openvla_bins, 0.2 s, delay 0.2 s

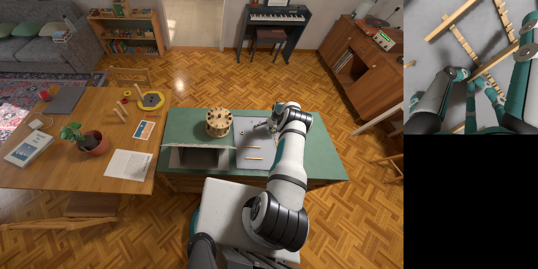R 530 -30 1143, 15 55 82, -4 84 -55, 14, tips 0 -15 146, 113 -37 129, 9 12 147, -9 12 146, -112 -37 129. Base. Camera 995, 0 -51 -86

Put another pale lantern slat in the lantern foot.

128 128 128 128 128 128 23 128 128 128 128 128 128 128 128 128 128 128 128 128 128 128 128 128 128
